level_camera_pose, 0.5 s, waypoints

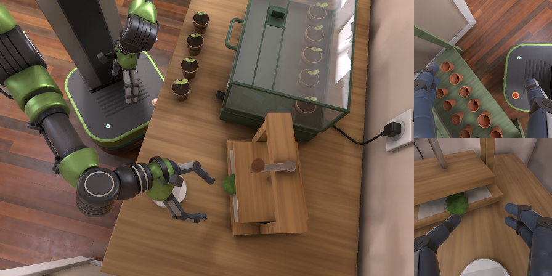R 44 661 87, 82 50 -26, -28 -4 -96, 67, tips 0 -43 146, 12 41 147, -12 41 147. L -209 842 469, -21 88 -42, -50 27 82, 126, tips 0 75 145, 12 -74 147, -12 -74 147. Camera 1593, 7 94 33, 100 -8 0
R511665272582550474472496404067t500500500i500500500m500500500 L448710367479588458450527582126t500500500i500500500m500500500

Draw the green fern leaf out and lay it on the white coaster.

R518667272582550474472496404068t500501500i500501500m500501500
